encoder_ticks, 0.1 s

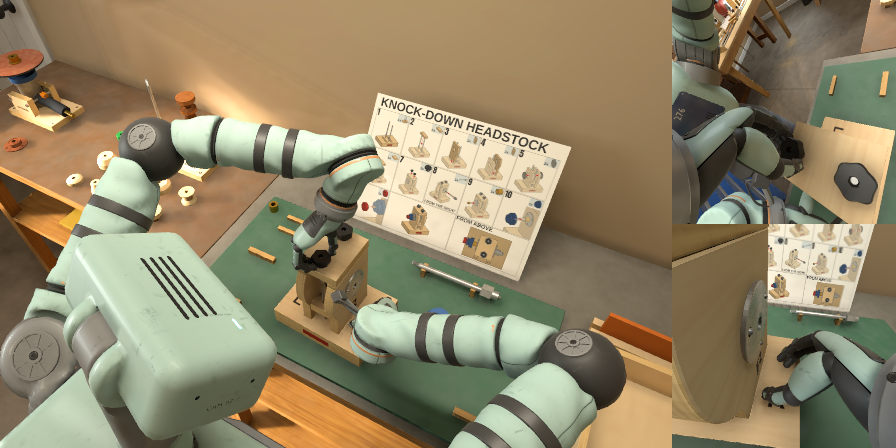R joints 100 49 -102 125 -161 70 -46, 451 -19 70, 5 57 -82, 93 -34 -18, 40, tips 13 13 105, 20 65 105, 5 66 105. L joints 120 39 -90 87 -95 130 -10, 425 51 242, 18 -12 -98, 82 -53 22, 27, tips 13 -19 104, 20 -59 106, 5 -58 105. Torso joints 241. Base. Camera -18 -257 908, 58 36 -74, 50 -87 -3
3183,2606,888,3472,215,2840,1525,40,13,13,105,20,65,105,5,66,105,3418,2488,1025,3033,967,3527,1939,27,13,-19,104,20,-59,106,5,-58,105,241,0,0,2048

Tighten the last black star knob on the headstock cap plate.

3177,2603,888,3465,221,2834,1525,43,13,13,105,20,65,105,4,72,107,3475,2483,971,3081,912,3511,1644,12,14,-35,101,19,-49,103,5,-53,103,241,0,0,2048
